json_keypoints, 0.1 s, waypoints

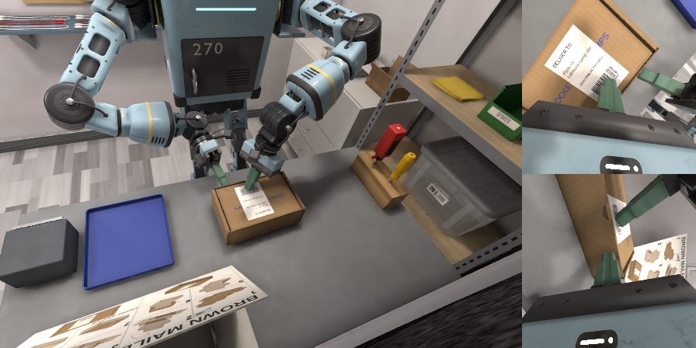R 453 -92 60, 92 23 -33, 34 -1 94, 0. L 496 -32 86, 18 -33 -92, -88 -48 0, 0. Base. Camera 903 -222 673, -57 31 -76, 34 93 12
{"right": {"points": [342.5, -120.0, 99.2, 449.2, -92.3, 50.7, 455.9, -92.4, 69.6]}, "left": {"points": [474.1, 7.9, 196.6, 487.0, -37.1, 85.7, 504.6, -27.5, 85.6]}, "base": [0.0, 0.0, 0.000]}

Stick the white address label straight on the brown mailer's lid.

{"right": {"points": [343.3, -119.6, 99.1, 450.0, -91.7, 50.7, 456.7, -91.8, 69.6]}, "left": {"points": [470.2, 7.8, 194.0, 482.0, -37.6, 83.0, 500.3, -27.5, 82.8]}, "base": [0.5, 0.2, 0.000]}
